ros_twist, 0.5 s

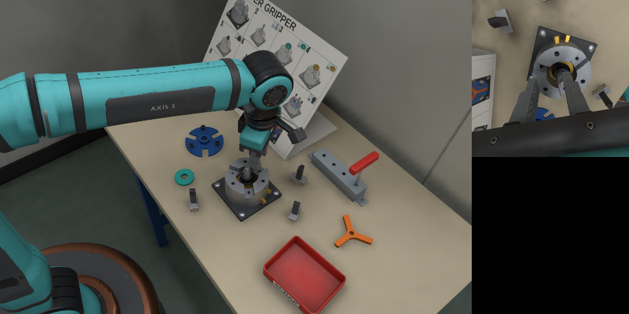R 614 -32 129, 0 0 -100, -78 -63 0, 33. Camera 324 -507 840, 27 55 -79, 90 -44 0

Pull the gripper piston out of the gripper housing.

twist: {linear: {x: -0.023, y: 0.005, z: -0.016}, angular: {x: 0.00, y: -0.01, z: 0.00}}
gripper: {position: 0.033}
